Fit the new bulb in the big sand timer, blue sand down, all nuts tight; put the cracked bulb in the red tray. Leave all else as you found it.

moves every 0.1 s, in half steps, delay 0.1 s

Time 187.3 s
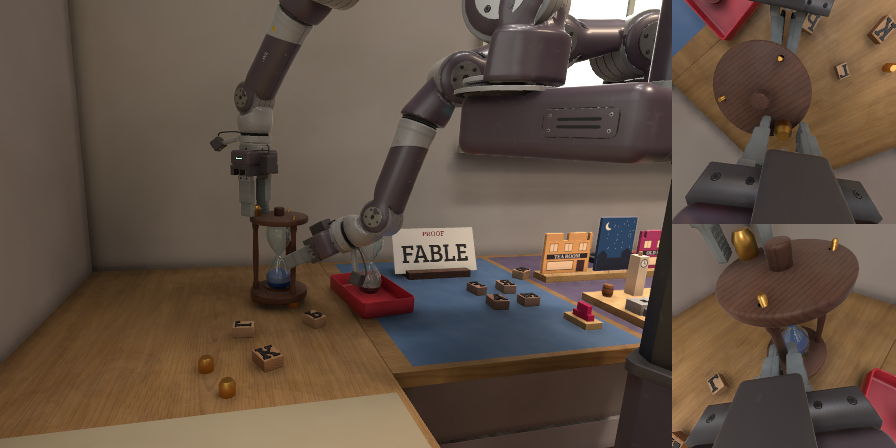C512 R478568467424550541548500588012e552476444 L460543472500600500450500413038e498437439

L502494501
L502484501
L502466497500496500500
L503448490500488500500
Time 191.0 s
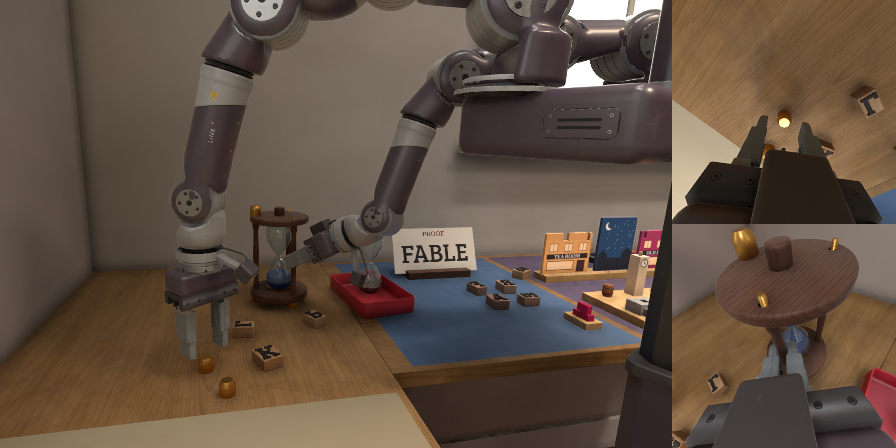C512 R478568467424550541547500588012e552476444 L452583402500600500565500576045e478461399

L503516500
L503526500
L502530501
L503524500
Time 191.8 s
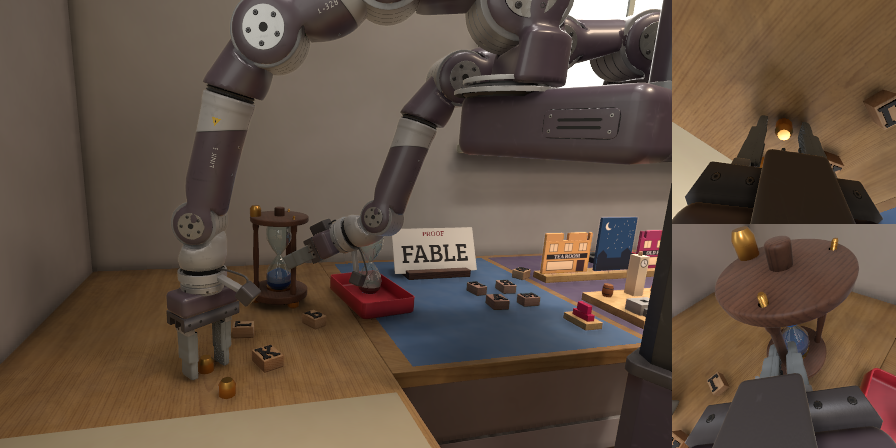C512 R478568467424550541547500588012e552476444 L452591402500600500565500576045e479469399

hold
L504498501500500500476
hold
hold
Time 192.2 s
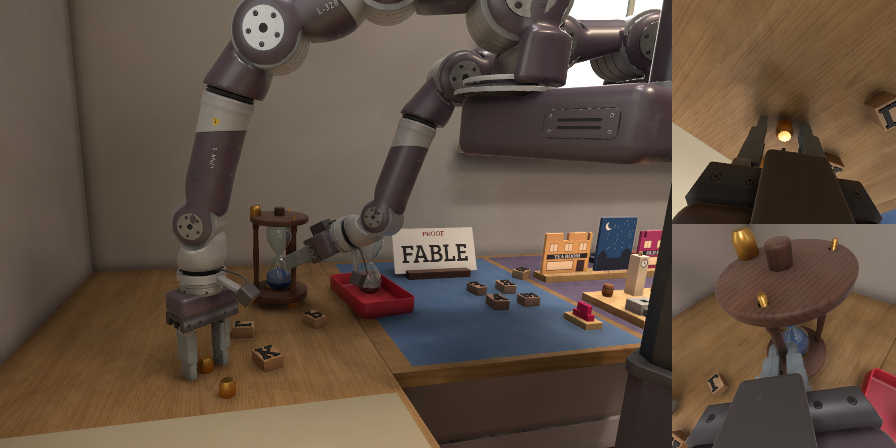C512 R478568467424550541547500588012e552476444 L452591402500600500565499576023e479469399

L500498500499500502497
hold
hold
hold
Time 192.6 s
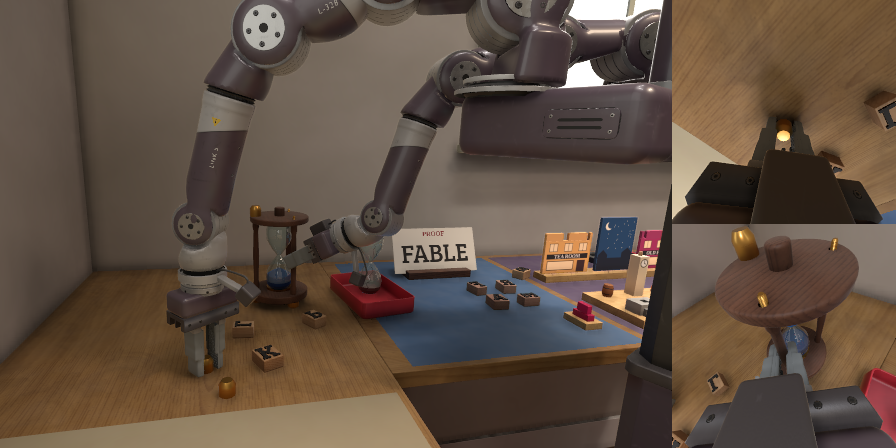C512 R478568467424550541547500588012e552476444 L452591402500600500565500576023e479469399

hold
L503488500
L504474501
L504452508500490500500
L510434517501478498500
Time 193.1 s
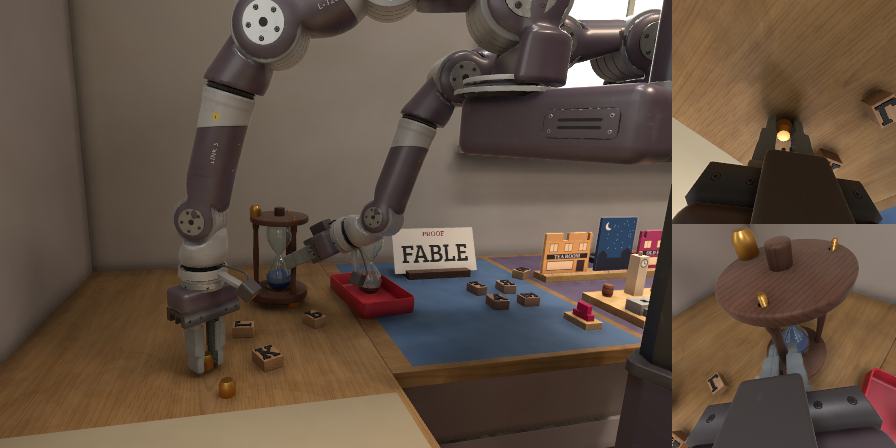C512 R478568467424550541547500588012e552476444 L452588403500600500564500577023e479464399

L518418536501454498500
L525408554500430500500
L530400566500416500500
L532394570501412498500
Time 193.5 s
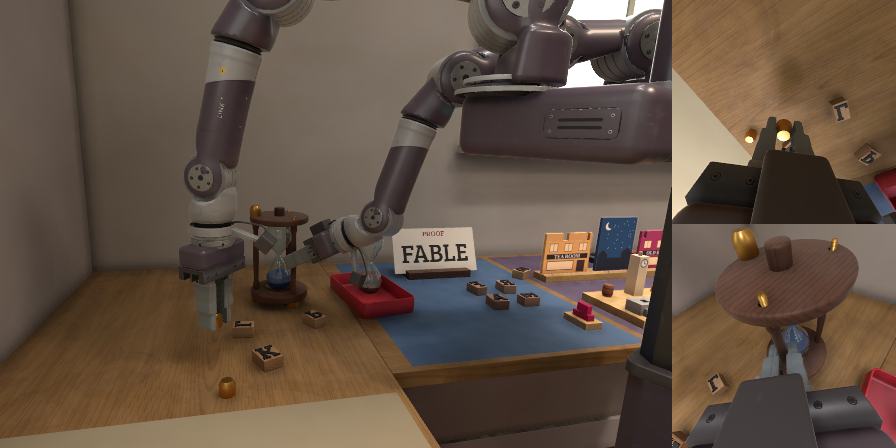C512 R478568467424550542548499588012e552476444 L456570411499600500530500595023e482444407

L532394570502410497500
L531394571501406498500
L534396574501402498500
L536400578502400497500
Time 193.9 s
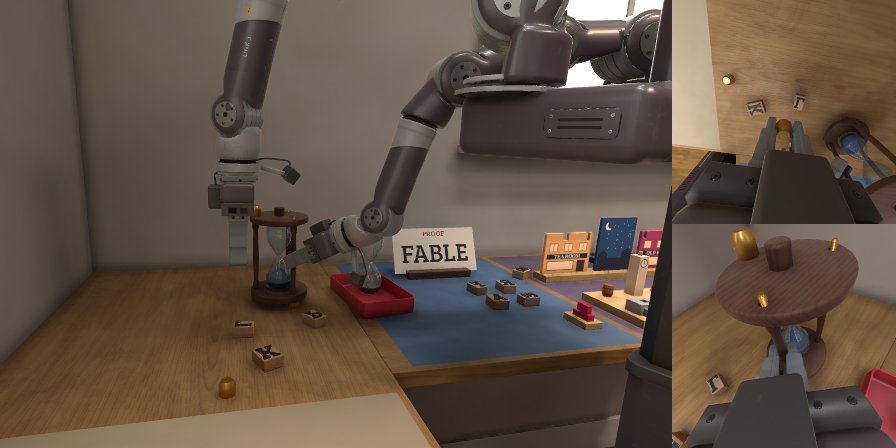C512 R478568467424549542548499588012e552476444 L463547426499600500463500593023e492424416

L538408582502396497500
L539418585501390498500
L539438587501388498500
L539458587502388497500
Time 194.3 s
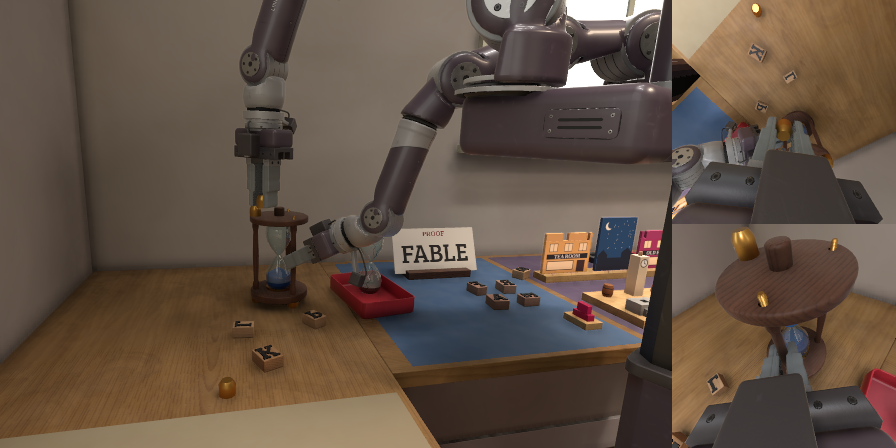C512 R478568467424549542548499588012e552476444 L471529443499600500408499539023e504412424

L539482587502388497500
L539502585501392498500
L534522568501412498500
L524534548501436498500
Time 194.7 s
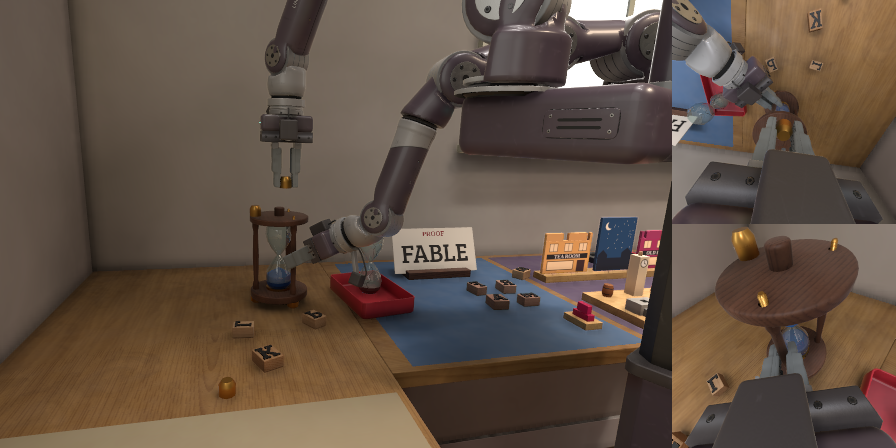C512 R478568467424549541547499588012e552476444 L479527461500600500408500462023e509414434

L513532525500466500500
L507522510502488501500
L503512502
L503506500
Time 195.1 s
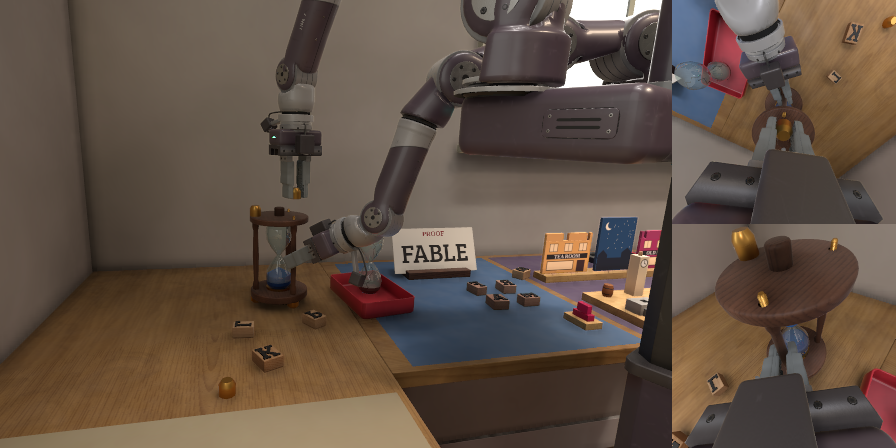C512 R478568467424550541547499588012e552476444 L481533466500600500418500442023e509418437

hold
hold
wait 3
L502506501
L502514501
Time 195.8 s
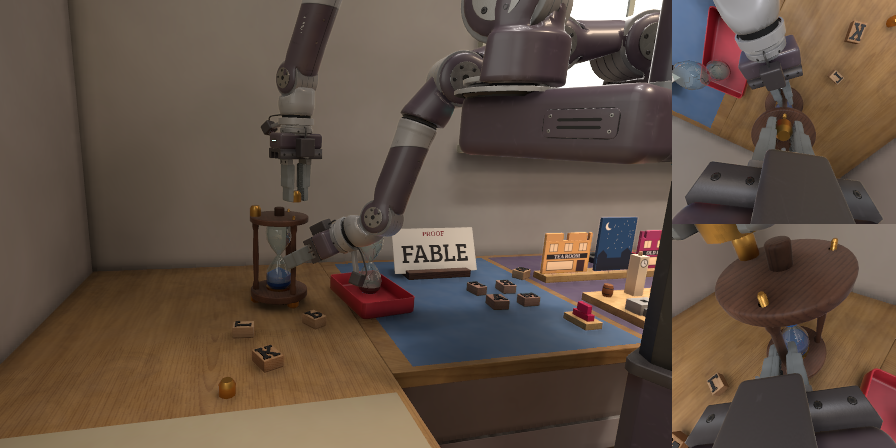C512 R478568467424550541547499588012e552476444 L481534466500600500418500442023e508419437

L500524500
L499528502
L499524502
L503516500
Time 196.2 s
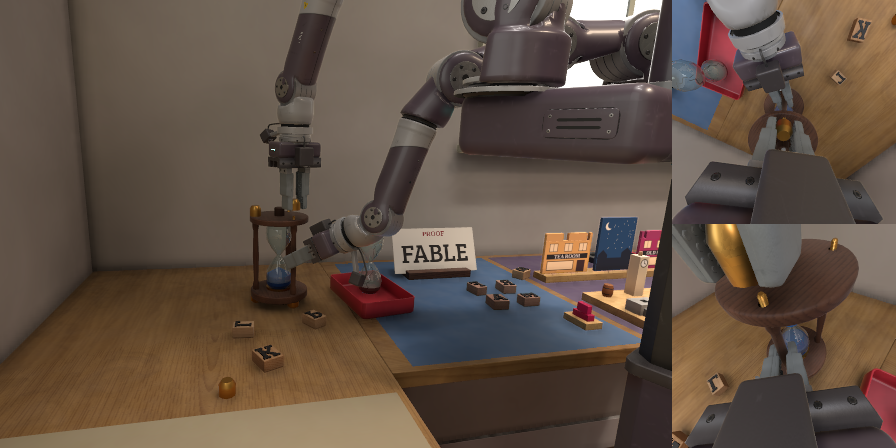C512 R478568467424550541547500588012e552476444 L480540466500600500418500443023e506424439

L503510500
L503508500
L503506500
hold
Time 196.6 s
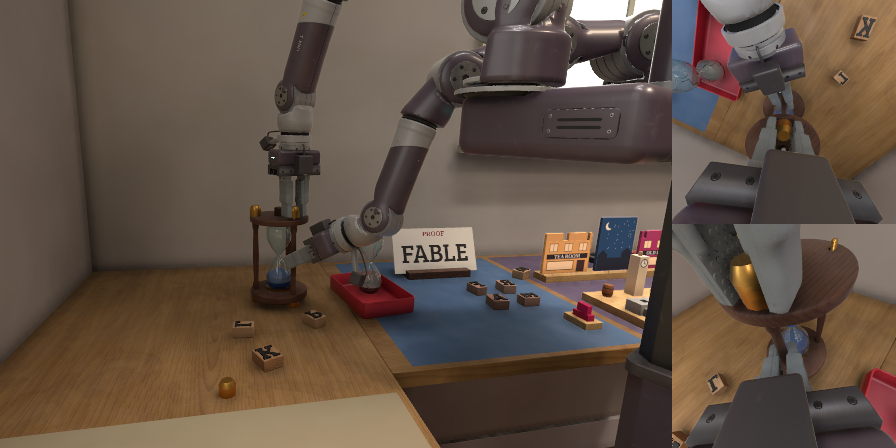C512 R478568467424550541547499588012e552476444 L480542466500600500418500443023e506425440

L503500500500500500497
hold
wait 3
L503500500500550500500
L503500500500600500500
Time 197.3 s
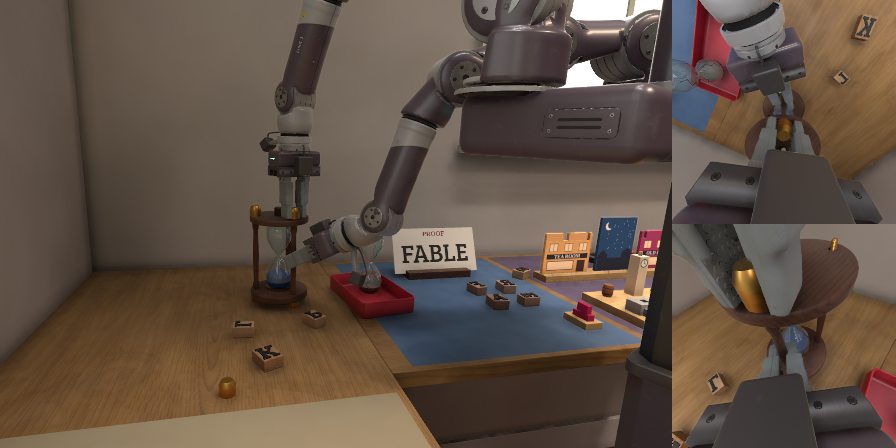C512 R478568467424550541547500588012e552476444 L480542466500600500411500454023e506426440

L503500500500620500500
L503500500500620500500
L503500500499620502500
L503500500499622502500
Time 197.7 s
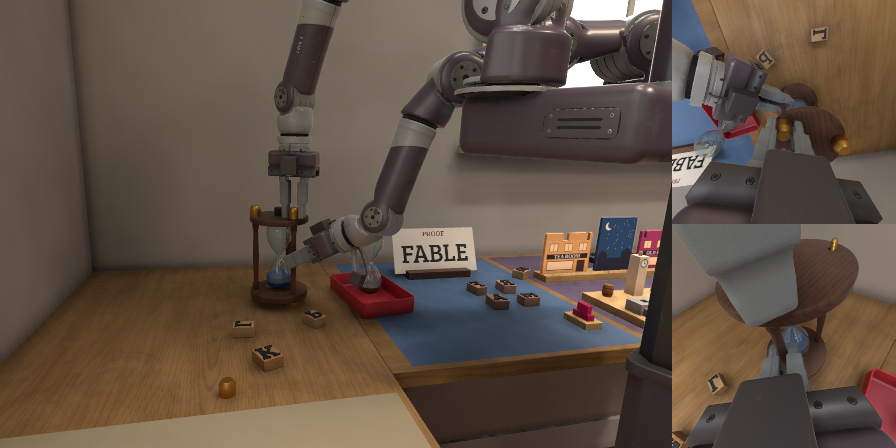C512 R478568467424550541547500588012e552476444 L480543466500600500408500539023e506426440

L503500500500624500500
L502500501500622500500
L502500501500622500500
L502500501502622501500
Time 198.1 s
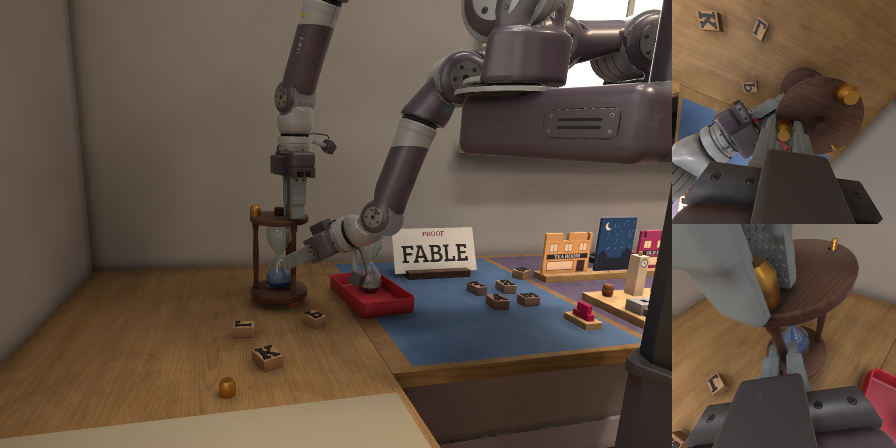C512 R478568467424550541547500588012e552476444 L480543466500600500474500597023e506426440

L502500501502622501500
L502500501500620500500
L502500501500620500500
L502500501502620501500
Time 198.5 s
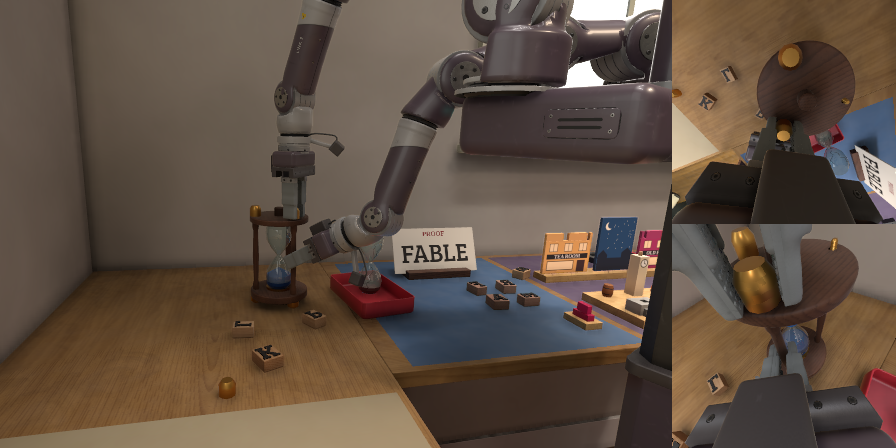C512 R478568467424550541547500588012e552476444 L480543466501600500559500581023e506426440

L502500501502622501500
L502500501500622503500
L502500501500622503500
L502500501500622500500
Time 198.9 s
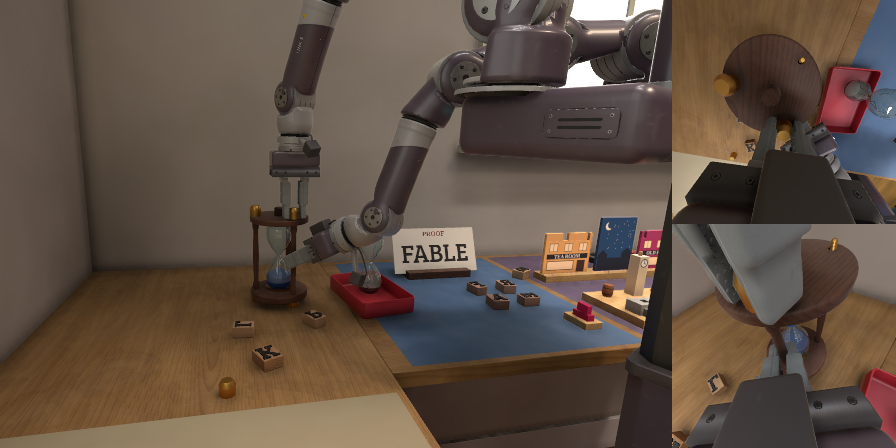C512 R478568467424550541547500588012e552476444 L480543466500600500600500504023e506426439

L502500501499620502500
L503500500500620503500
L502500501502620501500
L502500501500622500500
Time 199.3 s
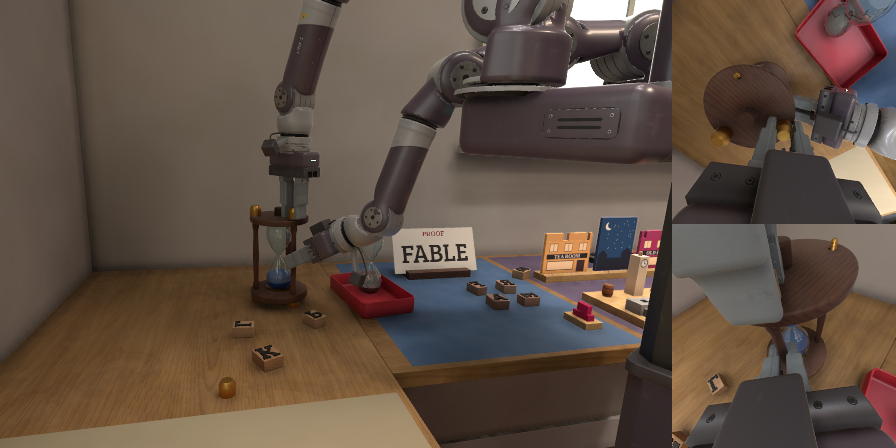C512 R478568467424550541548500588012e552476444 L480543466500600500566500425023e506426439

L503500500500622503500
L503500500500622503500
L503500500500620500500
L503500500500616500500
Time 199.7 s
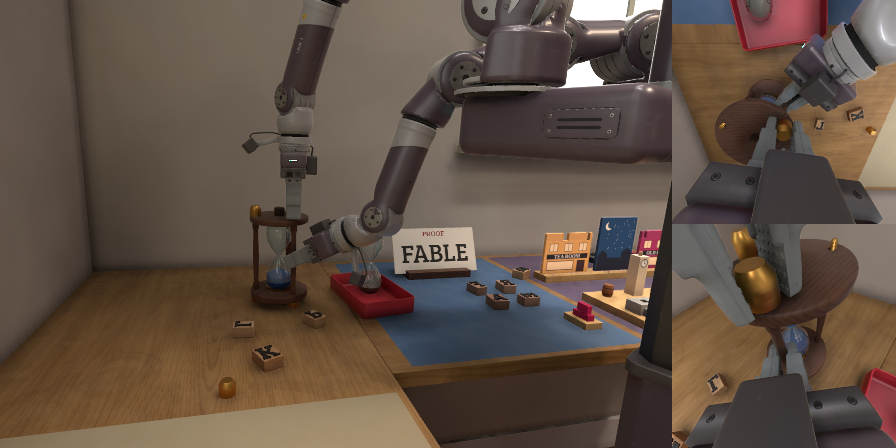C512 R478568467424550541548500588012e552476444 L480543466500600500481500402023e506426439

L503500500500584500500
L503500500500550500512
L503500500500522500500
L503498500502500501500
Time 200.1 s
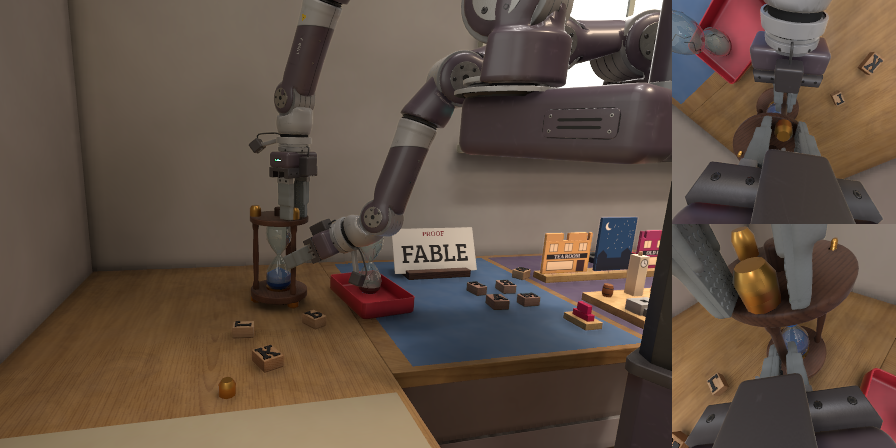C512 R478568467424550541548500588012e552476444 L480543466500600500441500419035e506426439

L503498500500452500500
L503498500500404500500
L502498501500382500500
L503498500500380500500
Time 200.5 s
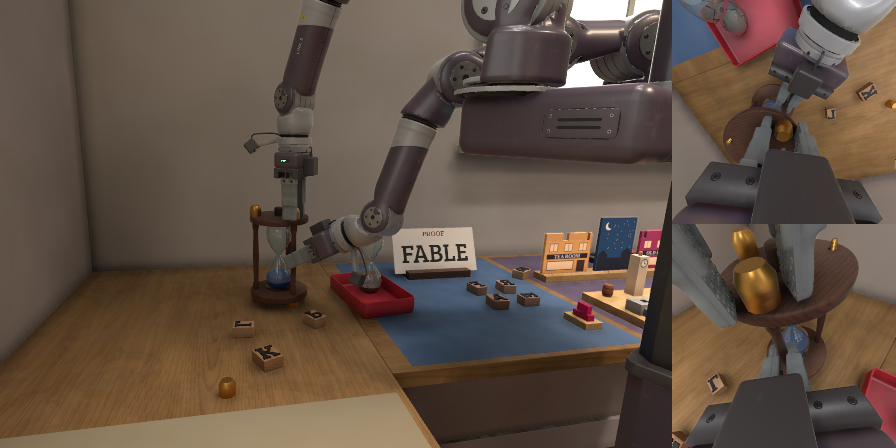C512 R478568467424550541548500588012e552476444 L480543466500600500495500400035e506426439

L503498500500380500500
L503498500500380500500
L503496500500380500500
L503496500500380500500
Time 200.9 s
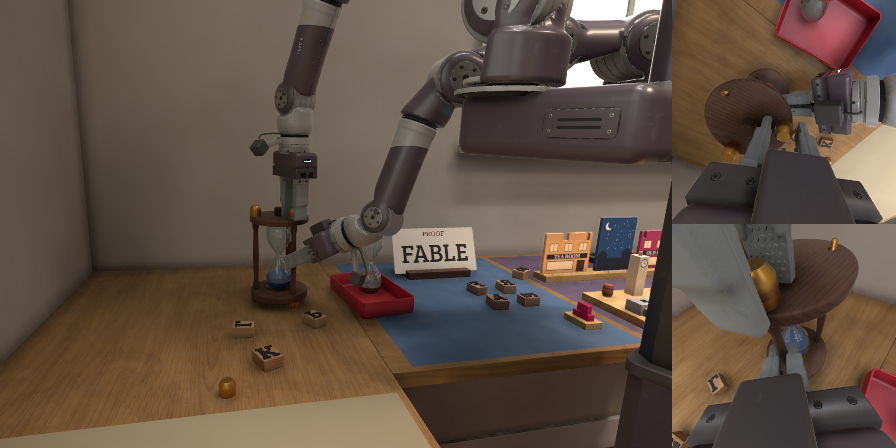C512 R478568467424550541547500588012e552476444 L480543466500600500575500434035e506426439

L503498500500380500500
L502498501500380500500
L502498501501380498500
L503498500501380498500
